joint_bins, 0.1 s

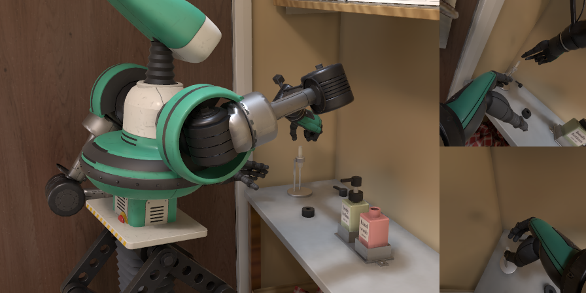R joints 110 6 -109 85 55 -52 127, 576 162 193, 16 55 -82, 96 -28 0, 28, tips 15 25 124, 24 69 125, 6 69 125, -10 40 66, -21 39 60. L joints -38 6 -6 139 4 -14 69, 394 127 107, 66 -69 -30, -75 -65 -14, 96, tips 15 12 123, 21 -106 124, 4 -106 125, -13 -107 122, -28 -104 102. Torso joints 267. Base. Camera -474 -1121 652, 49 83 -28, 86 -51 -3

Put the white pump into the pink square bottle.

127 127 128 127 128 128 128 78 128 128 128 128 128 128 128 128 128 128 128 128 128 128 128 128 128 128 128 128 128 128 255 128 128 128 128 128 128 128 128 128 128 128 128 128 128 128 128 128 128 128
